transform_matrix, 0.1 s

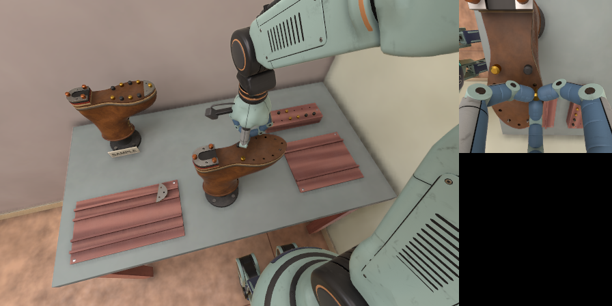R 348 67 265, -1 0 -100, 87 -50 -1, 6, tips 0 -10 132, 10 6 132, -9 6 132. Base. Head -14 60. Camera 38 194 747, 49 -12 -86, -24 -97 0
matrix: 0.497 0.868 -0.009 0.348 0.868 -0.497 0.003 0.067 -0.002 -0.009 -1.000 0.265; gripper: 0.006; thumb: 0.000 -0.010 0.132; index: 0.010 0.006 0.132; middle: -0.009 0.006 0.132
base: 0.000 0.000 0.000
head: -0.246 1.043

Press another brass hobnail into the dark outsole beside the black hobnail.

matrix: 0.497 0.868 -0.009 0.347 0.868 -0.497 0.003 0.066 -0.002 -0.010 -1.000 0.262; gripper: 0.022; thumb: 0.000 0.012 0.110; index: -0.019 -0.011 0.094; middle: 0.020 -0.012 0.095
